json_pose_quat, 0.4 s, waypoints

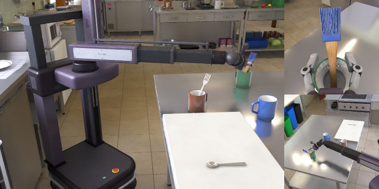R 785 588 1005, 3 91 -41, 100 -4 0, 50. Camera 1441 -950 1517, -64 66 -40, 72 69 -2
{"arm": {"position": [0.785, 0.588, 1.005], "rotation": [0.378, -0.605, -0.581, -0.391], "gripper": 0.050}}

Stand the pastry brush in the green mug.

{"arm": {"position": [0.784, 0.574, 1.004]}}
